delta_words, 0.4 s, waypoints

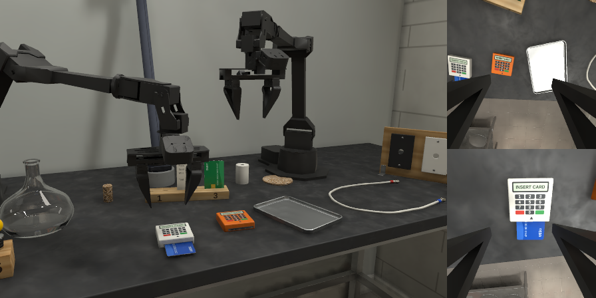R -104 250 660, -2 100 0, 95 2 32, 66. L 66 100 823, 1 100 0, 92 -1 40, 66. Camera 344, 0 22 98, 100 -1 0

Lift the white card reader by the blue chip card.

R right 21 down 47 near 24 cw 2 tipright 1
